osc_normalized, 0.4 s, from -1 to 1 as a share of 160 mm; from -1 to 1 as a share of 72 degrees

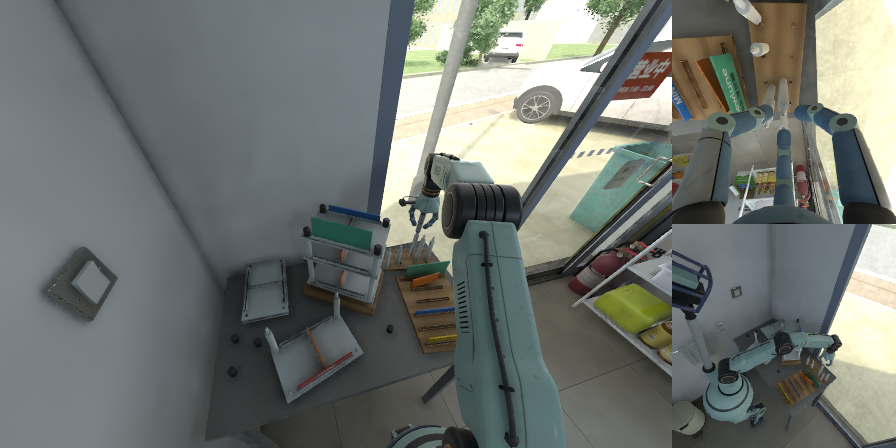R 569 -327 181, 0 0 -100, 71 -70 0, 29, tips 0 -23 147, 19 12 147, -19 11 147. Base. Camera 52 183 747, 72 -24 -65, -31 -95 0

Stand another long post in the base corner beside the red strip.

[-0.002, 0.004, -0.263, 0.000, 0.000, 0.000, 0.60, 0.000, 0.000, 0.000, 0.000, 0.000, 0.000, 0.000, 0.000, 0.000, 0.000, 0.000, 0.000]
